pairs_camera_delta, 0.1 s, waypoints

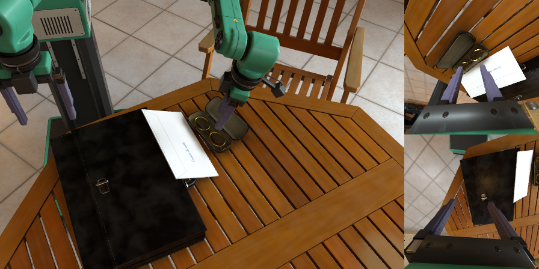R -296 -37 769, 0 62 78, 99 -12 10, 80. L 45 -43 983, -31 55 78, -13 79 -60, 42. Camera 1556, 0 -63 -78

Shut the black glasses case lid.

R: position x=+0 y=+0 z=+0 rotation rx=-0.1 ry=+0.1 rz=-0.1 | L: position x=+10 y=-21 z=-2 rotation rx=+5.3 ry=-21.2 rz=-24.2 grip=-3
